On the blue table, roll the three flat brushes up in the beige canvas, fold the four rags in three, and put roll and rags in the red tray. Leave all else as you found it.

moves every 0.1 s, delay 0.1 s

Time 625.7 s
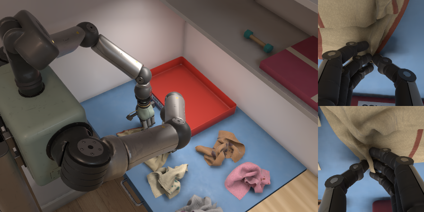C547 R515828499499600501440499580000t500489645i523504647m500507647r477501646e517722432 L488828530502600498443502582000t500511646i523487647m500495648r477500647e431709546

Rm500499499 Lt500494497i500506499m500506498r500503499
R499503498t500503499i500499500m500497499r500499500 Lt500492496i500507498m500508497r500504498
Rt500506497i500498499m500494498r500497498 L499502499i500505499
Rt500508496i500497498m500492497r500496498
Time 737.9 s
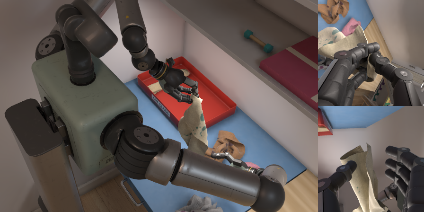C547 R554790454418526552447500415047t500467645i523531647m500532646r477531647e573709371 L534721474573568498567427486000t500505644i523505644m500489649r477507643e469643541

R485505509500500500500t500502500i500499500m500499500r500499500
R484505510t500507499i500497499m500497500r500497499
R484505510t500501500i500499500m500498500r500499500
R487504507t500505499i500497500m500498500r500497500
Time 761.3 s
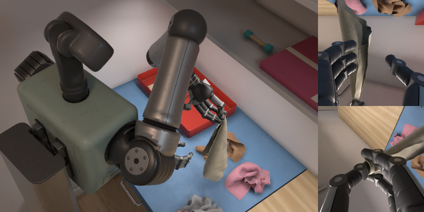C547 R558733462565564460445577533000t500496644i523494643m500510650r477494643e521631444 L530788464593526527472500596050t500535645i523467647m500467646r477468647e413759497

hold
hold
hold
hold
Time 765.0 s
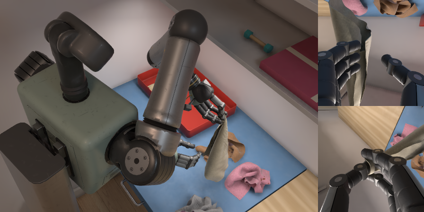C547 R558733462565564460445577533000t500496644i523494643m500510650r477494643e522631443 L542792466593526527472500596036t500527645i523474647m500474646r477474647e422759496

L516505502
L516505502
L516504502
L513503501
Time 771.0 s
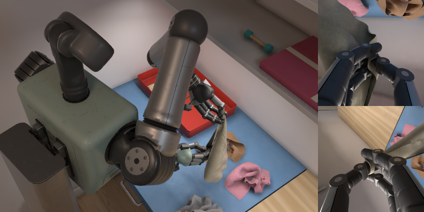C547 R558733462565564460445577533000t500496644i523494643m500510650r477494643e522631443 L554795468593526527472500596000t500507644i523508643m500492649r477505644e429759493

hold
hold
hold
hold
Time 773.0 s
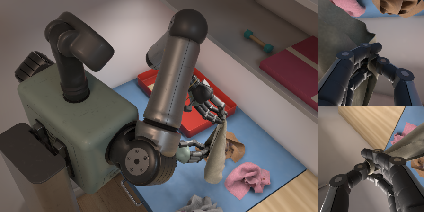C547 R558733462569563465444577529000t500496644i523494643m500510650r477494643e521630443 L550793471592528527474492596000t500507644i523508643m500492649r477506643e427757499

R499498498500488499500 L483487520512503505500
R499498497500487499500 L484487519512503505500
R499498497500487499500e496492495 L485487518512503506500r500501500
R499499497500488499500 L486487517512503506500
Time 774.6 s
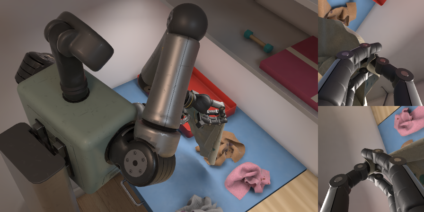C547 R560733463580559512442581492000t500496644i523494643m500510650r477494643e521623437 L532770499583543535508428569000t500505644i523508643m500491649r477507643e415734527

R502502500501492499500 L495484512511503508500
R502502501501491499500 L494484513511502507500
R502502501500491499500 L494484513510502507500
R502503502500492499500 L494484514509502507500
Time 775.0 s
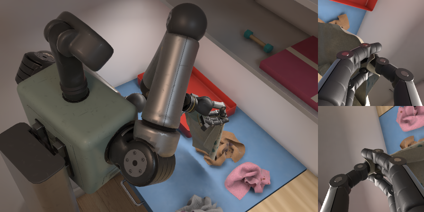C547 R561734464579558522445582485000t500496644i523494643m500510650r477494643e521623437 L529763505579547539520420556000t500505644i523508643m500491649r477507643e413727532

R501504505501491499500 L495483515508501507500
R501505507501491499500e512510503 L495484516507501506500
R500507510501491498500e520514504 L495484518507501506500
R500508512501491499500t500512494e517515505 L496484519507501507500e481510495
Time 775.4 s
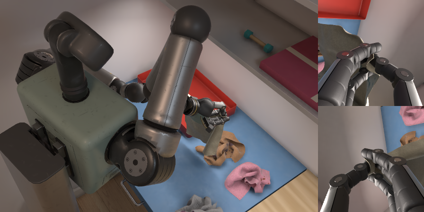C547 R561737468576556533449583478000t500496644i523494643m500510650r477494643e525627439 L527756513575550543529416546000t500505644i523508643m500491649r477507643e406724534

R500509514501490499500 L497484520507501507500
R500510516501490499500 L497484521507501506500
R499511517501491498500m500482492 L497484522507501506500
R498511517501491499500e514516504 L498483523507501506500
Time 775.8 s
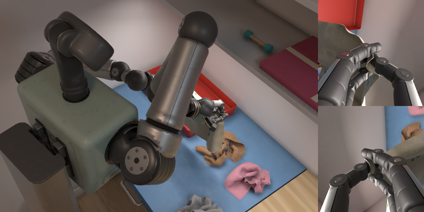C547 R561742476572554544454584472000t500496644i523494644m500510650r477494643e528632442 L526749523571552548537415537000t500505644i523508643m500491649r477507643e403732528

R499508514501493499500e520515500 L498487520505501506500
R501506509501495499500e518512499 L499489514504500504500
R501503504 L499494506
L499496501502500501500
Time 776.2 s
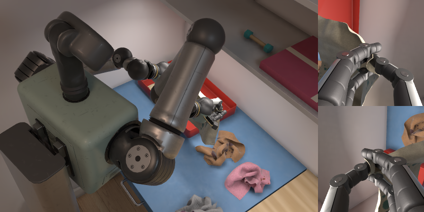C547 R561745481569553550457585469000t500497644i523494644m500511650r477494643e534637442 L525745530568553550542415532000t500505644i523508643m500491649r477507643e406740522

hold
R498499498
hold
hold
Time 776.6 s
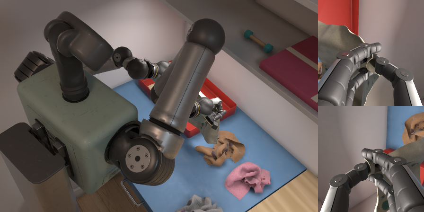C547 R560745481569553550457585469000t500497644i523494644m500511650r477494643e534637442 L524745530568553551543415531000t500505644i523508643m500491649r477507643e407740522

hold
hold
hold
hold
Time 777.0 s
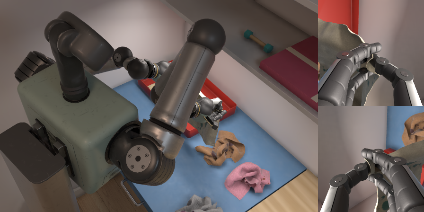C547 R561745481569553550457585469000t500497644i523494644m500511650r477494643e534637442 L525745530568553551543415531000t500505644i523508643m500491649r477507643e407740522

hold
hold
hold
hold
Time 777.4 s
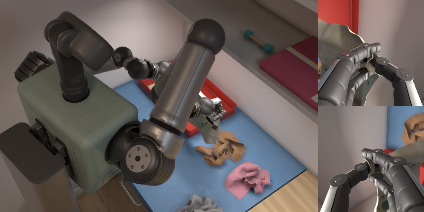C547 R561745481569553550457585469000t500497644i523494644m500511650r477494643e534637442 L525745530568553551543415531000t500505644i523508643m500491649r477507643e407740522

hold
hold
hold
hold
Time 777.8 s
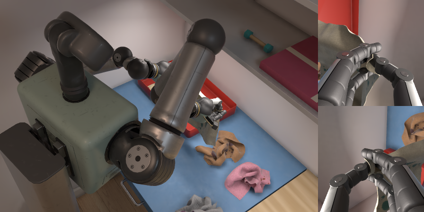C547 R561745481569553550457585469000t500497644i523494644m500511650r477494643e534637442 L525745530568553551543415531000t500505644i523508643m500491649r477507643e407740522

hold
hold
hold
hold
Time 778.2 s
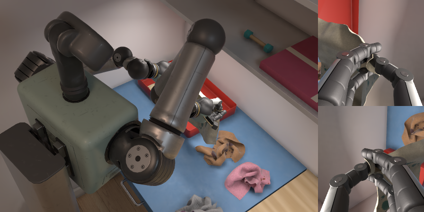C547 R561745481569553550457585469000t500497644i523494644m500511650r477494643e534637442 L525745530568553551543415531000t500505644i523508643m500491649r477507643e407740522

hold
hold
hold
hold
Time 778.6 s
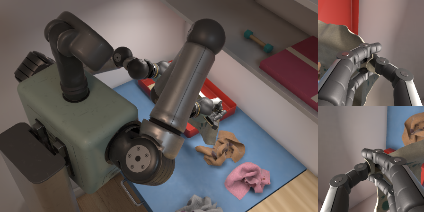C547 R561745481569553550457585469000t500497644i523494644m500511650r477494643e534637442 L525745530568553551543415531000t500505644i523508643m500491649r477507643e407740522

hold
hold
hold
hold
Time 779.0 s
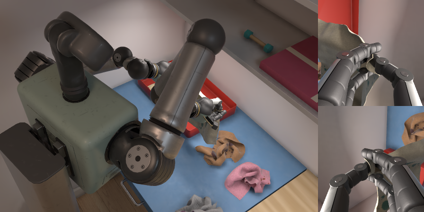C547 R561745481569553550457585469000t500497644i523494644m500511650r477494643e534637442 L525745530568553551543415531000t500505644i523508643m500491649r477507643e407740522

hold
hold
hold
hold
hold
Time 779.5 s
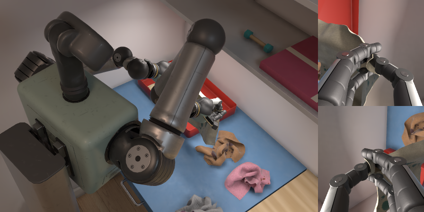C547 R561745481569553550457585469000t500497644i523494644m500511650r477494643e534637442 L525745530568553551543415531000t500505644i523508643m500491649r477507643e407740522

R500500504 L501499503
R500501509 L502500510
R500502516501500499500 L502501517501501499500
R501502520 L502501522501501498500
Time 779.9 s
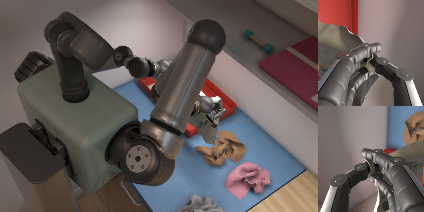C547 R561745486569552550458585470000t500497644i523494644m500511650r477494643e534638443 L526746534569552550543415531000t500505644i523508643m500491649r477507643e404736525

R500502522501501499500 L501501525501501498500
R500502522501501498500e504514506 L502501523501502498500
R501502522501501498500e510517504 L503501523501502498500
R502502521501501499500e507515504 L503500523501501498500
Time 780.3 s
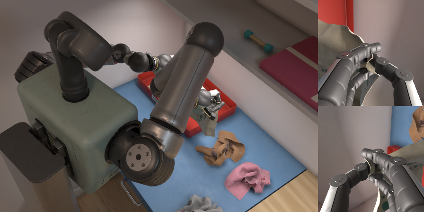C547 R561746496571550550459587471000t500497644i523494644m500511650r477494643e535644445 L526747546571550550541413529000t500505644i523508643m500491649r477507643e398730529

R502502521502501499500 L503500523501501498500
R501502521 L502501522502501498500
R500501517501500499500e500511505 L501501518
R500500511501500498500e504511503 L501501512
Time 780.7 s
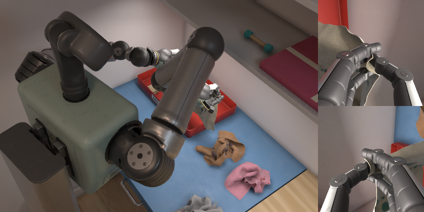C547 R561747506572548550460588473000t500497644i523494644m500511650r477494643e535648448 L527747556573547550539412527000t500505644i523508643m500491649r477507643e396728530

R501500505 L501499505
R501500500500500500500
hold
hold
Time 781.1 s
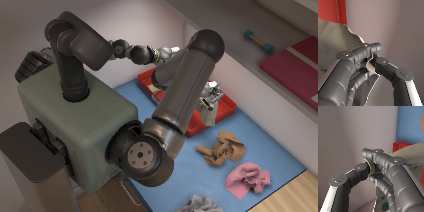C547 R562748508573547550461588473000t500497644i523494644m500511650r477494643e536650448 L528747557573547550539412527000t500505644i523508643m500491649r477507643e396727530

hold
L500499499500501500500
R500499498
hold
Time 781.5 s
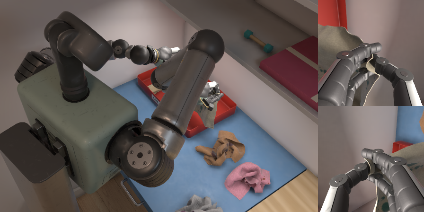C547 R562748508573547550461588473000t500497644i523494644m500511650r477494643e536649448 L528747558573547549539412526000t500505644i523508643m500491649r477507643e396727530

Re501501499 Le502501501
R500498498e501502497 Le503504502
Re501503496 L500498498e504507503
Re502503495 Le505508503
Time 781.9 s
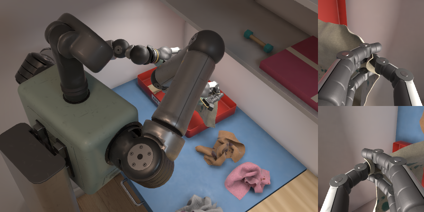C547 R562748507573547550461588473000t500497644i523494644m500511650r477494643e536650447 L528748557573547549539412526000t500505644i523508643m500491649r477507643e397729531

Re502504494 Le505510503
Re501504493 Le506512503
Re501505492 Le507513504
R500498499e502506491 Le508513504
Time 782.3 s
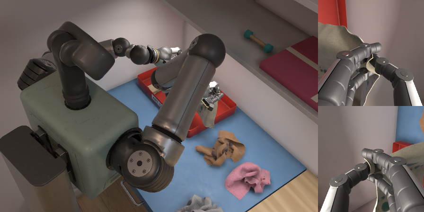C547 R562748507573547550461588473000t500497644i523494644m500511650r477494643e536651444 L528747557573547549539412526000t500505644i523508643m500491649r477507643e398733532

Re502506490 L500498498e509514504
Re501506490 Le510514505
Re501507490 Le511514505
Re502508489 Le512513505
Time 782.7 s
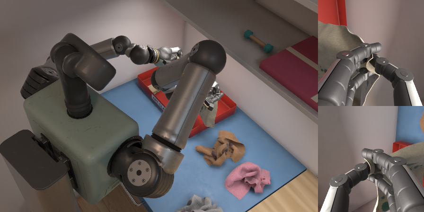C547 R562748507573547550461588473000t500497644i523494644m500511650r477494643e536654440 L528747557573547549539412526000t500505644i523508643m500491649r477507643e402739534

Re502508489 Le512513505
Re501509489 Le512512505
Re501509489 Le513512505
Re501510489 Le513511505
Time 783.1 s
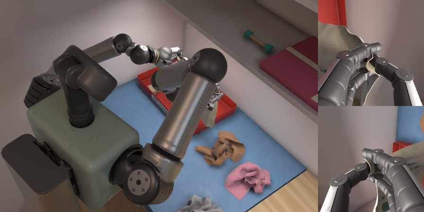C547 R561747507573547550461588473000t500497644i523494644m500511650r477494643e537657435 L528747557573547549539412526000t500505644i523508643m500491649r477507643e407745537

Re501510489 Le513511505
R501499499e501510490 Le512510504
Re501509491 Le510508504
Re501508493 L501499498500500500500e508506503
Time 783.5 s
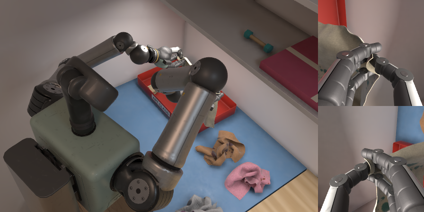C547 R562747508573547550461588473000t500497644i523494644m500511650r477494643e537660430 L528747557573547549539412526000t500505644i523508643m500491649r477507643e411749539

Re501507494 Le507505502
Re501506496 Le506504502
hold
R500500498e501504499 Le503503501
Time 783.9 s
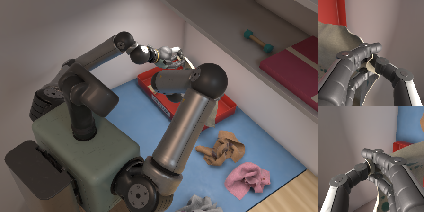C547 R562747507573547550461588473000t500497644i523494644m500511650r477494643e537662428 L528747557573547549539412526000t500505644i523508643m500491649r477507643e413750539

hold
hold
L500499498
hold
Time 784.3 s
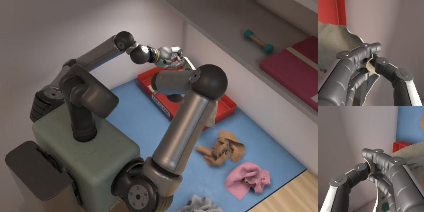C547 R562748507573547550461588473000t500497644i523494644m500511650r477494643e537663427 L528747557573547549539412526000t500505644i523508643m500491649r477507643e414751540

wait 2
R500500504 L499499504
R500500511 L499499511
R500500518 L500500518500500499500
R501501522501500499500 L501500523
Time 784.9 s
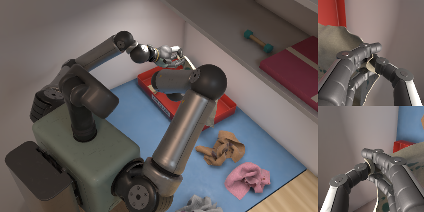C547 R562748511573547550461588473000t500497644i523494644m500511650r477494643e536664430 L528748561573547549539412526000t500505644i523508643m500491649r477507643e412751539

R502501524 L501501524
R503501523 L502501523
R504501522 L504501523501499499500
R505502522501500499500 L505501522
